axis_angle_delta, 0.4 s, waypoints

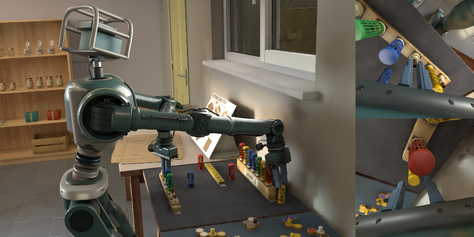R 670 -197 81, 11 -13 -98, 76 65 0, 41. L 270 57 68, 0 0 -100, -51 86 0, 10. Base. Camera 92 -1508 670, 15 96 -23, 99 -16 -5

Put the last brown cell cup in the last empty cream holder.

right position: -0.1 0.0 -1.1; rotation: -0.52 -0.04 -0.85 0.1
left position: 0.0 0.0 -0.7; gripper: 0.8
base: 0.0 0.0 0.0
